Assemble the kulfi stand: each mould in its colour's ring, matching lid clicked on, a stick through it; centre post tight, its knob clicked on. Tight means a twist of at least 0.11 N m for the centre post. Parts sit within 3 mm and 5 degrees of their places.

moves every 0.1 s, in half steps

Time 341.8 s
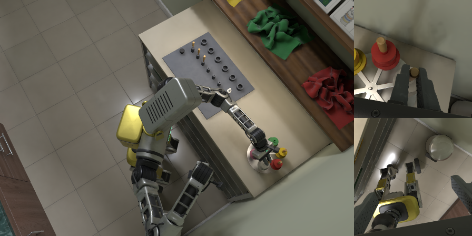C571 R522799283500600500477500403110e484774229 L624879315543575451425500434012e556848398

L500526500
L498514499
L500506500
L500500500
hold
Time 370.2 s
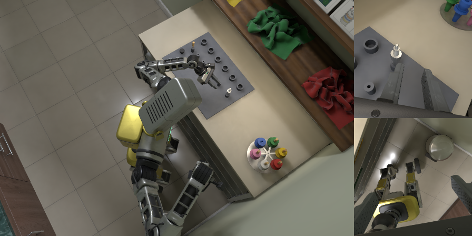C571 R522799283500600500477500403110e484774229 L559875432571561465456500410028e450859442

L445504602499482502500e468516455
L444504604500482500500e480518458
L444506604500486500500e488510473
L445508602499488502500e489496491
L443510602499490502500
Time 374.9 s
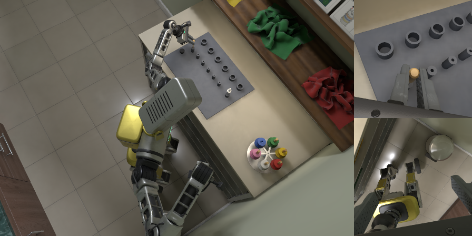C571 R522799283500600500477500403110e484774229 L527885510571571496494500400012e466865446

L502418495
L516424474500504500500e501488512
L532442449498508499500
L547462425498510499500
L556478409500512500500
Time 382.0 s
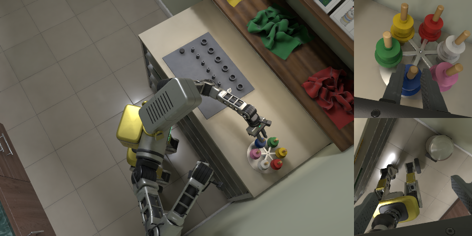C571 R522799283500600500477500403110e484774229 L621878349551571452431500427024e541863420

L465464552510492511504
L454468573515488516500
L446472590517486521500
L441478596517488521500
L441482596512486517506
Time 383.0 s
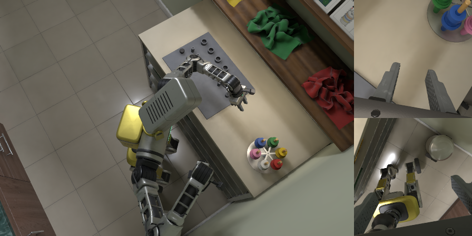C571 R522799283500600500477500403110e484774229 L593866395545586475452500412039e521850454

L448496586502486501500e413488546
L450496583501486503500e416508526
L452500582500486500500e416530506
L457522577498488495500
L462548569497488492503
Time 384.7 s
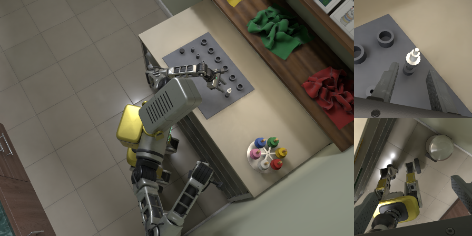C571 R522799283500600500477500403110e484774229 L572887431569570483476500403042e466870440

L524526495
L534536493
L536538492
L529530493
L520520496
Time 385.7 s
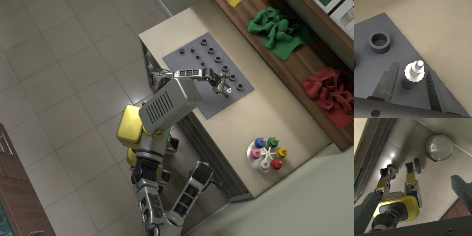C571 R522799283500600500477500403110e484774229 L581897429569571483476500403028e473874439

hold
hold
L500496500
L500480500
L500460500
L501438498
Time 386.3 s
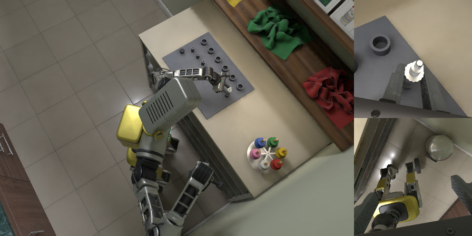C571 R522799283500600500477500403110e484774229 L581892429569571483476500403024e474873440

L505424498
L521440492
L536464488500502500500
L533486491
L520496494500502500500
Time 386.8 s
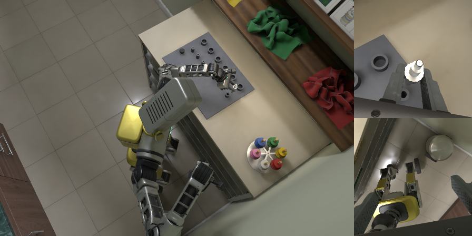C571 R522799283500600500477500403110e484774229 L587880427568571483475500403024e484870446

hold
hold
hold
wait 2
L500502500
hold
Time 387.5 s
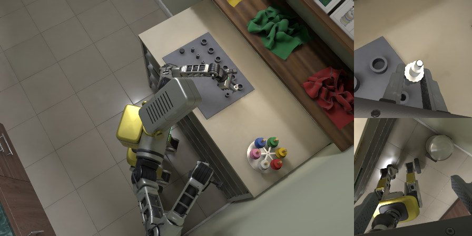C571 R522799283500600500477500403110e484774229 L588880427568571482475500403024e485870446

hold
hold
B499500496
B499500484
B500500467
L501498498 B500500451
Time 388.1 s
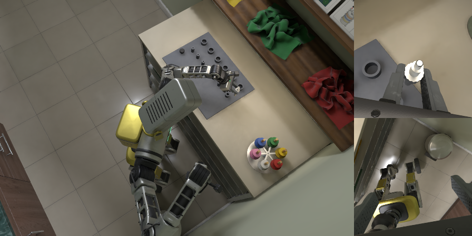C571 R518799281500600500472500404110e478774228 L591880421568571479470500405024e490870445

R499500497 L501500496 B500500440
B500500434
B500500433
B500500436
B500500445
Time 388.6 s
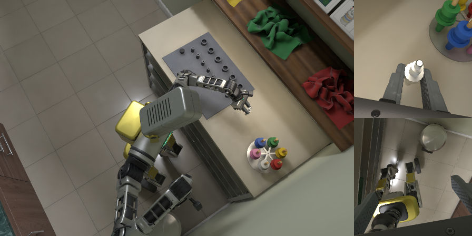C571 R501799269500600500451500413110e450774228 L606880388561571464449500414024e513870436

B500500458
B500500474
L500498502
R502500500 L500500504
hold
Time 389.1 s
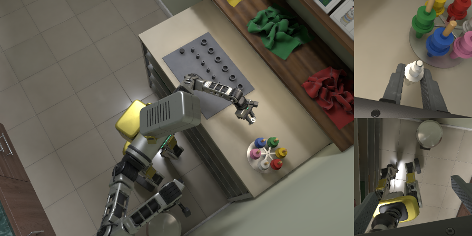C571 R495799266500600500443500418110e440774230 L609880376557571459442500419024e520870432

hold
R500500500
hold
hold
L504482492500502500500
L509464482500504500500
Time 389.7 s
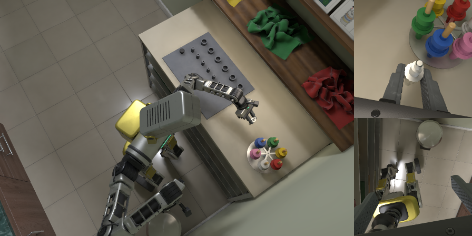C571 R495799266500600500443500418110e441774230 L610878375557571458441500419024e521870432

L516440469500508500500
L522424457500512500500
L529420445500514500500
L535428436500514500500
L542448424500514500500
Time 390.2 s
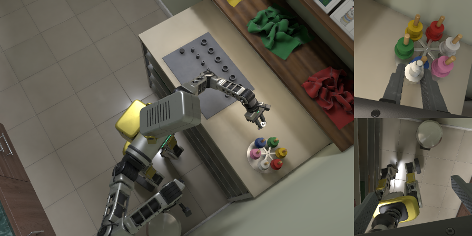C571 R495799266500600500443500418110e441774230 L617859361552571453432500427024e542860431

L547470414498512500500e581468454
L551492409498512498500e568490436
L549508408498512498500e554502425
L540514422498510500500
L531514440498508500500
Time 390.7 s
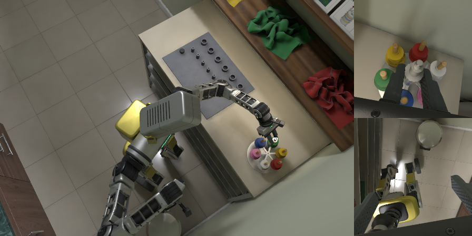C571 R495799266500600500443500418110e441774230 L630859340546571447425500434024e560855415

L518512463500506498500
L509508480
L502504492
L500500496
L500500498
hold
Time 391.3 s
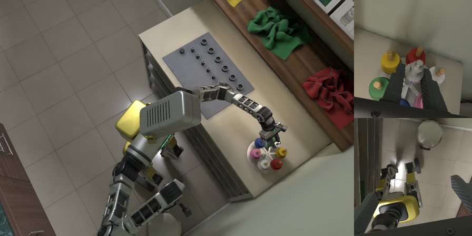C571 R495799266500600500443500418110e441774230 L632860336546571447424500435024e562856410

hold
hold
L500518496
L501538490
L503556486498500500500
L503562484
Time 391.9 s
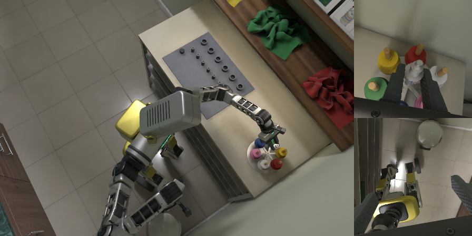C571 R495799266500600500443500418110e441774230 L632867334546571446424500435024e560859410

L501556488
L500540492
L500524496
L500514498
hold
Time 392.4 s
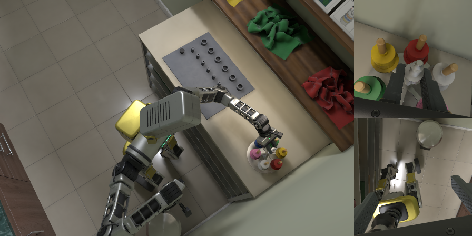C571 R495799266500600500443500418110e441774230 L632877332546570446424500435024e558862409

L500502500
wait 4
L502498500
hold
hold
hold
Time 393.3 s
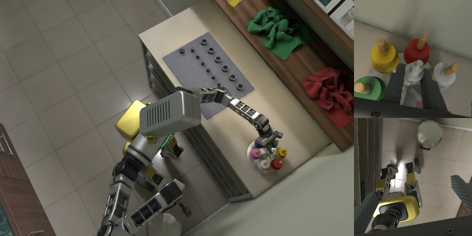C571 R495799266500600500443500418110e441774230 L633878332546570446424500435024e558862409

L498502502
L498506502502500500500
L498508502
L500510500
L500512500
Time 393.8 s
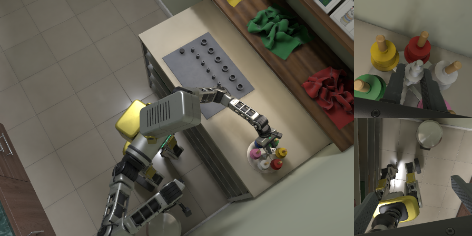C571 R495799266500600500443500418110e441774230 L632880332546571447424500435024e557862409

L500510500
L500506500
L500504500
hold
hold
L500500500
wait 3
L500500500500500500513
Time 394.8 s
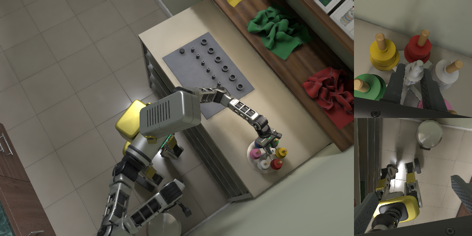C571 R495799266500600500443500418110e441774230 L632880332546571447424500435024e557863409

hold
hold
hold
L500502500502500502500
L500504500506500506500
L500504500511500511500
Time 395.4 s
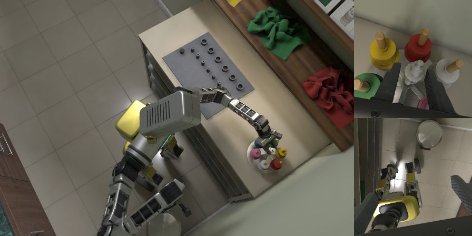C571 R495799266500600500443500418110e441774230 L632881332545573448424500435037e558862408

L500504500519500517500
L500506500527500521500
L500504500529500524500
L500502502529500524500
L498502502529500524500
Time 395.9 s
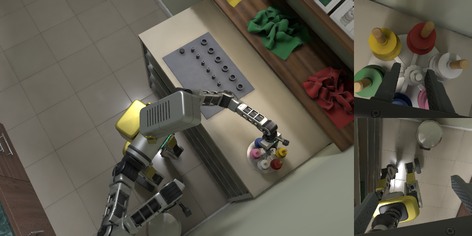C571 R495799266500600500443500418110e441774230 L632882332529590466424500435037e567855398

L498502502529500524500
L498500502529500524500
L500500502527500523500
L500500502527500523500
L498498502525500519500
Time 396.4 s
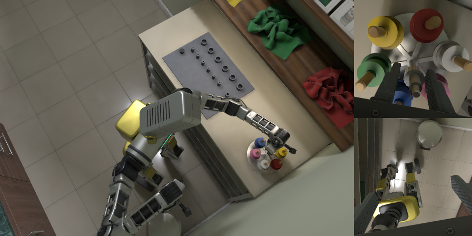C571 R495799266500600500443500418110e441774230 L632882333507599491424499435037e574845383

L498498500519500513500
L498498500512482509500
L500498502504442504500e503490490
L500500500500406502500
L502500500500392500500e502494502
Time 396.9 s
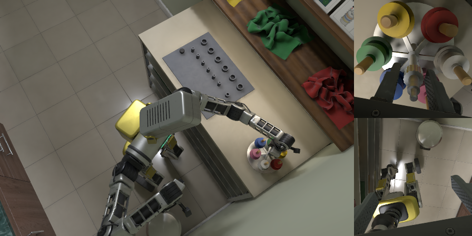C571 R495799266500600500443500418110e441774230 L632882333499600500454500411037e576840376

L500502498500390500500
L502500500500390498500
L498500500500390500500e500502500
L500500500500390500500
L502500500500390500500e500496506
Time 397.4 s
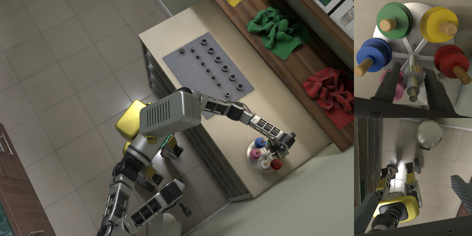C571 R495799266500600500443500418110e441774230 L632882333500600500551500414037e576840376

L500500500500392500500
L500498502500390498500
L498500498498390500500e498504502
L500502500500390500500
L502500500500390500500
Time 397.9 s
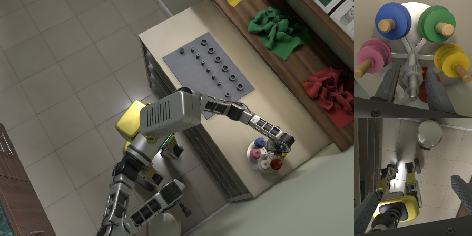C571 R495799266500600500443500418110e441774230 L632882333500600500600500499037e575840376

L500500500500408500500
L500500502500450500500
L498500500500484500500
L500500500
L500500500
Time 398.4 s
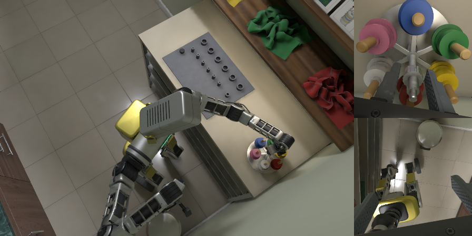C571 R495799266500600500443500418110e441774230 L632882333500600500591500541037e575842375

L500500500500500500475
hold
hold
hold
L500502500500506500500
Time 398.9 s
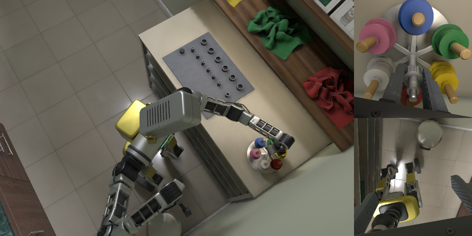C571 R495799266500600500443500418110e441774230 L632882333500600500591500540025e575842375

L500504500500520500500
L500504500500544500500
L500504500500576500500
L500504500500598500500
L500504500500608500500
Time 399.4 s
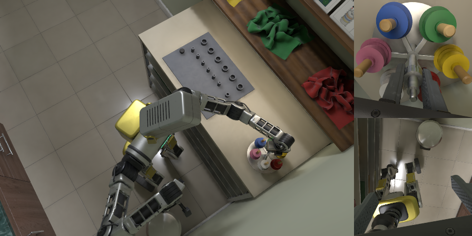C571 R495799266500600500443500418110e441774230 L632882333500600499598500481025e576840377

L500504500500610500500
L500504500502610500500
L500504500502610500500
L500504500500610500500
L500504500500610500500e502498502
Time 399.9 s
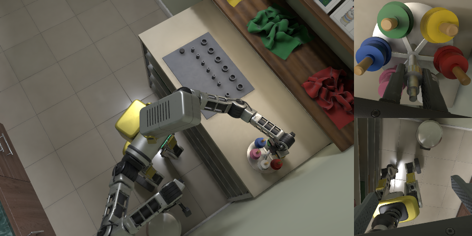C571 R495799266500600500443500418110e441774230 L632882333500600499535499406025e577837379

L500504500502608500500
L500504500502608500500
L500504500500610500500
L500504500500610500500
L500504500502610500500
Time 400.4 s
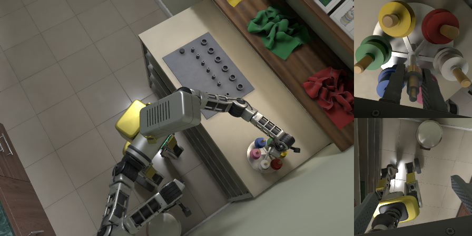C571 R495799266500600500443500418110e441774230 L632882333500600500440500420025e578835380

L500504500502610500500
L500504500500608500500
L500504502500608500500
L500504500502610500500
L500504500502610500500
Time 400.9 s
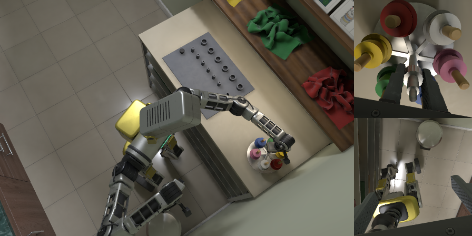C571 R495799266500600500443500418110e441774230 L632882333500600500400500508025e578833381

L500504500500610500500
L500504500500610500500e500502502
L500504500500610500500
L500504500500608500500
L500504500500608500500
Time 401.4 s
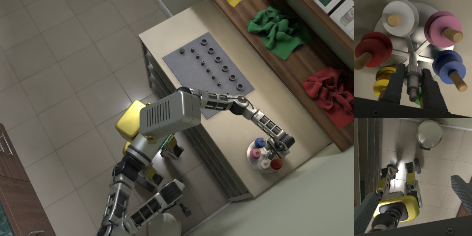C571 R495799266500600500443500418110e441774230 L632882333500600500453500588025e579832381

L500504500500610500500
L500504500500610500500
L500504500500598500500
L500502500500572500500
L500502500500544500511
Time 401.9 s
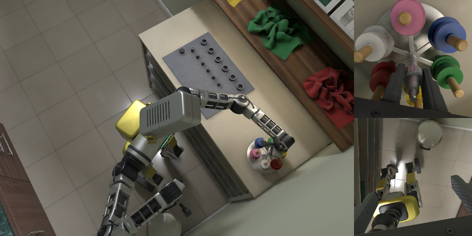C571 R495799266500600500443500418110e441774230 L632882333500600500533500594025e579830382

hold
hold
L500500500500500500500
L500498500500484500500
L500498500500442500500
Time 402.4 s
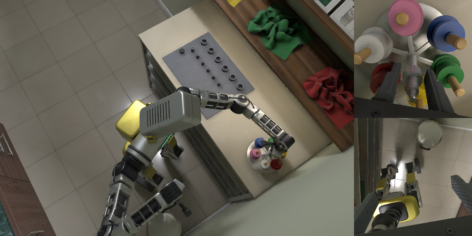C571 R495799266500600500443500418110e441774230 L632882333500600500528500596036e579830382

L500500500500404500500
L500502500500390500500
L500500500500388500500
L500500500500388500500e496512494
L500500500500390500500
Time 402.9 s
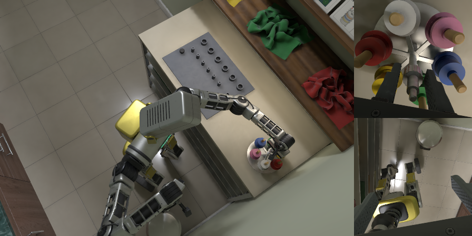C571 R495799266500600500443500418110e441774230 L632882333500600500433500574036e579831381

L500500500500390500500
L500500500500388498500
L500500500500388498500
L500500500500388500500
L500500500500388500500
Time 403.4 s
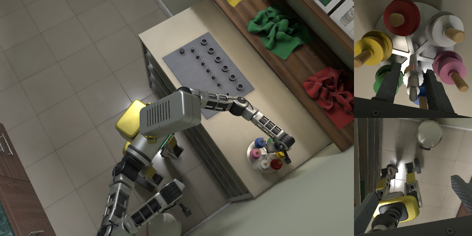C571 R495799266500600500443500418110e441774230 L632882333500600500402500481036e578833381

L500500500500390500500
L500500500500390500500
L500500500500388500500
L500500500500388500500e494514496
L500500500500388498500
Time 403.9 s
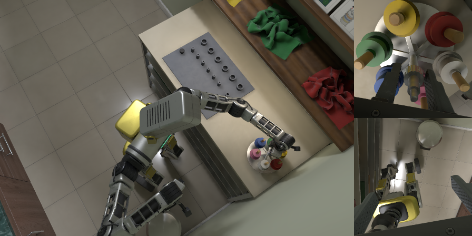C571 R495799266500600500443500418110e441774230 L632882333499600500466500406036e577835380

L500502498500390500500
L500500498500390500500
L500500500500388500500
L500500500500388498500
L500500500500388500500
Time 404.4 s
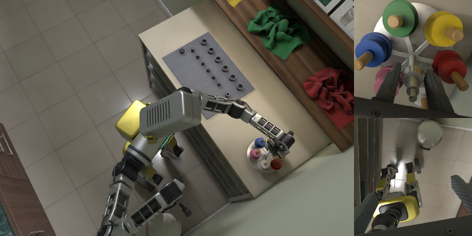C571 R495799266500600500443500418110e441774230 L632882333500600500563500423036e577838378

L500500500500388500500
L500500500500388500500e494512492
L500500500500390500500
L500500500500390500500
L500500502500400500500
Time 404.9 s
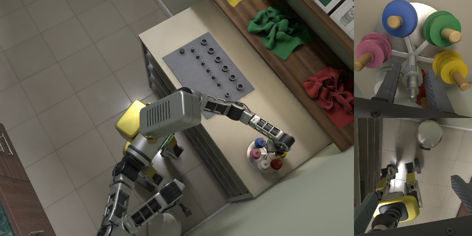C571 R495799266500600500443500418110e441774230 L632882333500600500599500514036e576840376

L500500500500428500500
L500500500500458500500
L500500500500482500500
hold
L500500500500500500500
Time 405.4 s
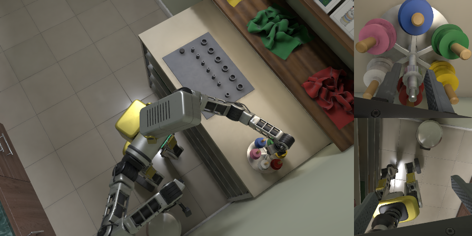C571 R495799266500600500443500418110e441774230 L632882333500600500591500540036e575841376

L500500500500500500476
hold
hold
hold
L500502500500506500500
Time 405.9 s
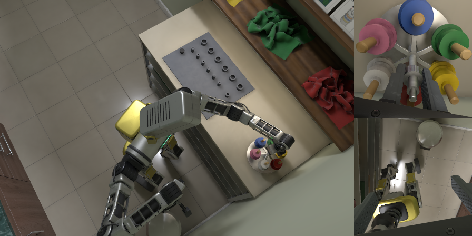C571 R495799266500600500443500418110e441774230 L632882333500600500592500540024e575841376

L500504500500520500500
L500504500500544500500
L500504500500574500500
L500504500500598500500
L500504500500608500500e502498504
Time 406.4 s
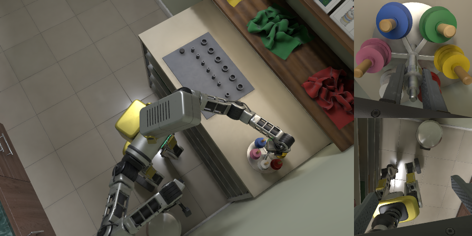C571 R495799266500600500443500418110e441774230 L632882333500600500598500480024e576839377

L500504500500610500500
L500504500500610500500
L500504500500610500500
L500504500500610500500
L500504500500610500500
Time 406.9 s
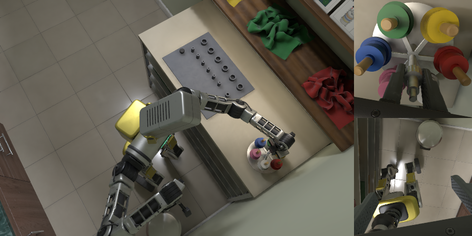C571 R495799266500600500443500418110e441774230 L632882333500600499536500407024e577837379

L500504500500608500500
L500504500500608500500
L500504500500610500500
L500504500500610500500
L500504500500610500500
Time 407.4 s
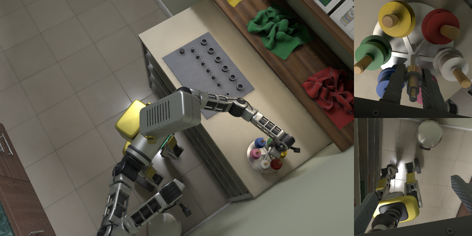C571 R495799266500600500443500418110e441774230 L632882333499600500440499420024e578835380

L500504500500592500500
L500504500500552500500
hold
hold
L500504500500544500500e498504500
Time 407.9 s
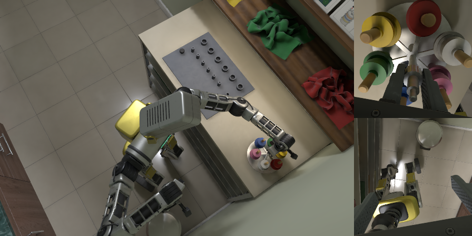C571 R495799266500600500443500418110e441774230 L632882333499600500416499446024e578834380

L500504502500590500500
L500504500500608500500
L500504500500608500500
L500504500500610500500
L500504500500610500500
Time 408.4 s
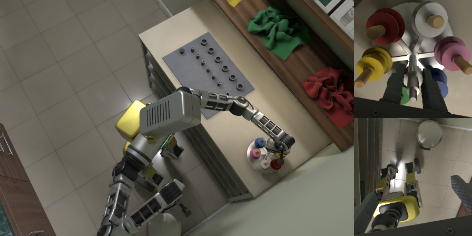C571 R495799266500600500443500418110e441774230 L632882333500600500409500541024e578832381

L500504500500610500500
L500504500500610500500
L500504500500610500500
L500504500500608500500
L500504500500608500500
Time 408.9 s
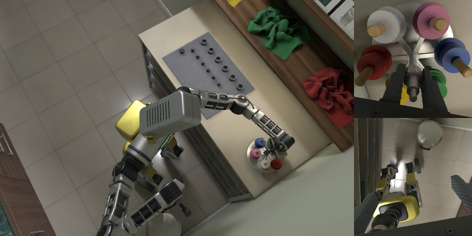C571 R495799266500600500443500418110e441774230 L632882333500600500485500599024e579830382

L500504500500606500500
L500502500500582500500
L500502500500552500512e500506498
L500502500500524500500
L500500500500508500500
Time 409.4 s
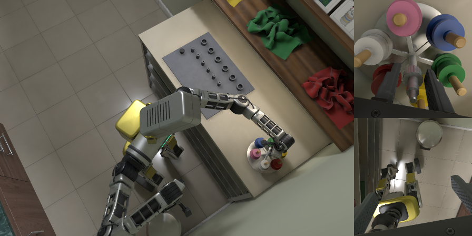C571 R495799266500600500443500418110e441774230 L632882333500600500537500593036e579830382

hold
L500500500500492500500
L500500500500454500500
L500500500500412500500
L500500500500392498500
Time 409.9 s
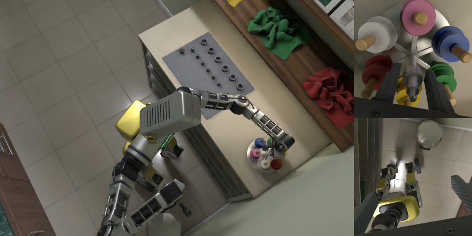C571 R495799266500600500443500418110e441774230 L632882333500600500495500600036e579831382

L500500500500390498500
L500500500500388500500
L500500500498388500500
L500500500498388500500
L500500500500388500500
